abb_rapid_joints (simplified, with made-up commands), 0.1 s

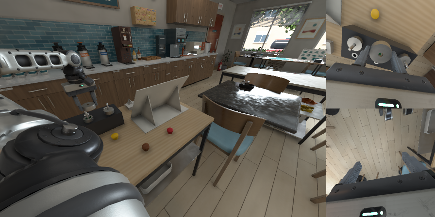R joints -6 137 42 99 -36 105 -142, 311 -256 445, 0 0 -100, 0 100 0, 110. L joints 56 128 -69 90 111 -84 61, 135 650 207, 0 0 -100, -99 -12 0, 55. Torso joints 385. Base. Head 48 32. Camera 100 66 480, 57 63 -54, 74 -67 0
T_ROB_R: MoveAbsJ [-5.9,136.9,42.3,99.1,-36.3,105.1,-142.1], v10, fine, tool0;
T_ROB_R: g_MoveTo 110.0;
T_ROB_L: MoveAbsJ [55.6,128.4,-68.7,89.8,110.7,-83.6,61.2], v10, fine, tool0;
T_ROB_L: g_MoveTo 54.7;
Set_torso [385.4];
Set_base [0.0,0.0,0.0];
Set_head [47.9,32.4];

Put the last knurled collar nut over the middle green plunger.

T_ROB_L: MoveAbsJ [55.0,126.4,-70.1,81.3,110.7,-84.2,59.7], v400, fine, tool0;
T_ROB_L: g_MoveTo 44.3;
Set_head [47.7,32.4];
